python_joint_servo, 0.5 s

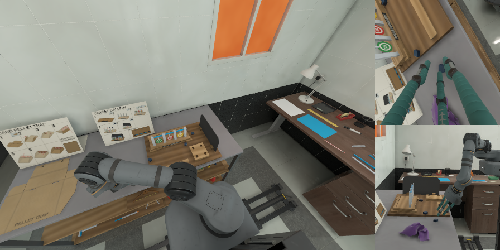R joints -44 -22 73 89 -66 51 2, 460 346 61, 42 -39 -82, -91 -20 -37, 40. Torso joints 888. Base. Camera 15 143 922, 64 -23 -73, -34 -94 0
arm.servo_j([-0.762, -0.380, 1.282, 1.554, -1.149, 0.885, 0.039])
arm.gripper.move(0.040)
torso.move(0.888)
base.move(0.000, 0.000, 0.000)

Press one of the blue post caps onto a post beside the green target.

arm.servo_j([-0.734, -0.472, 1.325, 1.631, -1.396, 0.875, 0.026])
